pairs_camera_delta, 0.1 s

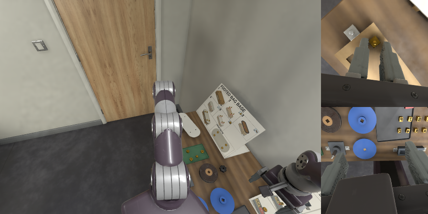R 356 293 480, 0 69 72, 43 65 -63, 94. L 45 115 1043, 17 45 88, 84 40 -37, 21. Base. Head 65 46. Camera 890, 0 -69 -72

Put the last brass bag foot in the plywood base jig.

R: position x=+0 y=+0 z=+0 rotation rx=+0.1 ry=+0.0 rz=+0.0 | L: position x=+7 y=-7 z=-22 rotation rx=-0.1 ry=+2.7 rz=+2.9 | base forward=+0 left=+0 turn_left=+0.0
